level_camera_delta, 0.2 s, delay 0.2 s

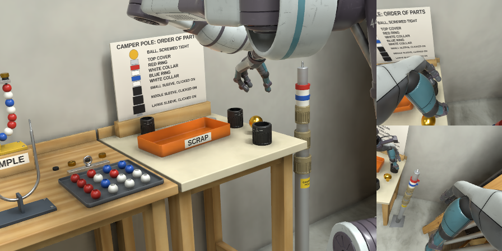R 626 201 1493, 0 100 0, -18 0 98, 119, tips 21 -14 152, 30 130 154, 6 130 155. L 233 379 1721, 32 88 34, 71 1 -70, 66, tips 21 -15 153, 30 -101 154, 6 -101 154. Camera 1367, -2 29 96, 100 7 0

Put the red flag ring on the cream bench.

R500500500500500500500t500500500i500500500 L590475437518494480501t500500500i500500500m500500500
